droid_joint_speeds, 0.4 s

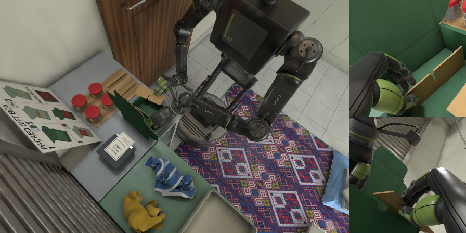R joints -6 30 -48 96 -120 -66 130, 420 -168 90, 99 0 -14, 14 1 99, 0, tips 15 41 125, 23 54 125, 7 53 126, -9 40 59, -21 40 53. L joints 59 16 -86 92 16 -62 84, 524 -76 58, 14 -21 -97, -98 13 -17, 13, tips 15 -33 125, 24 -61 126, 6 -61 126, -10 -41 66, -22 -39 60. Torso joints 456. Base. Camera 732 170 872, -34 -22 -91, -71 69 10

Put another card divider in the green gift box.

[-0.13, 0.20, 0.22, 0.67, 0.63, 0.63, -0.62, 1.00, 0.000, 0.000, 0.000, 0.000, 0.000, 0.000, 0.000, 0.000, 0.000, -0.002, 0.004, -0.004, -0.001, 0.003, -0.004, 0.00, 0.00, 0.00, 0.00, 0.00, 0.00, 0.00, 0.86, 0.000, 0.000, 0.000, 0.000, 0.000, 0.000, 0.000, 0.000, 0.000, 0.000, 0.000, 0.000, 0.000, 0.000, 0.000, 0.000, 0.000, 0.000, 0.000]
